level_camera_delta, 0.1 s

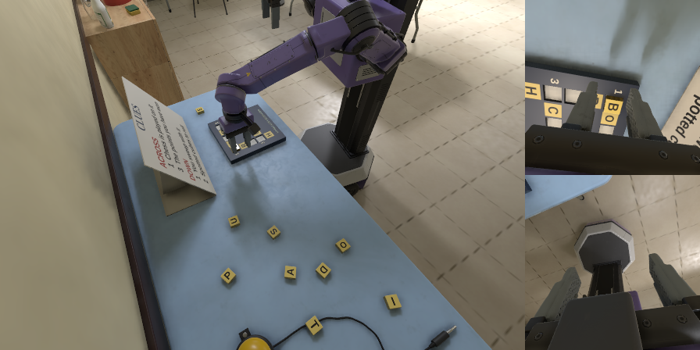R 9 427 1070, 0 100 0, -33 0 94, 94. L -103 603 574, 0 100 0, -87 0 -49, 40. Base. Camera 673, -4 80 60, 100 5 0

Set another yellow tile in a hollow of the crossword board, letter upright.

R500500500 L550497442500499500503
